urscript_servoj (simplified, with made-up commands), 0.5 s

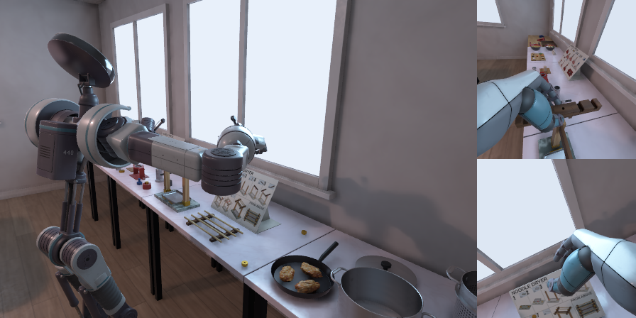R joints 134 98 -121 128 -134 41 -65, 615 -437 1237, 59 58 -57, 70 -71 0, 46, tips 21 25 153, 29 91 155, 5 91 155. L joints 78 54 -70 124 29 -104 141, 689 250 1130, 55 -19 -81, -31 -95 1, 22, tips 22 -38 153, 31 -79 154, 6 -80 154. Torso joints 547. Base. Camera -675 -1155 1577, 83 50 -26, 53 -85 3
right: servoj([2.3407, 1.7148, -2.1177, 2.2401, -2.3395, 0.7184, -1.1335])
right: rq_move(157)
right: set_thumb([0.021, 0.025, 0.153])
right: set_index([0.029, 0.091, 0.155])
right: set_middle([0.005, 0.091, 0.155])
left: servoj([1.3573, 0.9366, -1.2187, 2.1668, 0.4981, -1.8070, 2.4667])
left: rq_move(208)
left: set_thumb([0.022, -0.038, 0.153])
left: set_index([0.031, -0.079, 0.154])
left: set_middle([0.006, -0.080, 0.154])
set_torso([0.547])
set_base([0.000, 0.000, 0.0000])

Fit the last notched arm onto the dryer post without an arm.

right: rq_move(155)
right: set_thumb([0.022, 0.024, 0.153])
right: set_middle([0.006, 0.091, 0.154])
left: servoj([1.3332, 0.9356, -1.2244, 2.1613, 0.4745, -1.7928, 2.4808])
left: rq_move(240)
left: set_thumb([0.026, -0.066, 0.143])
left: set_index([0.030, -0.060, 0.147])
left: set_middle([0.007, -0.071, 0.151])
set_base([0.000, 0.000, -0.0001])
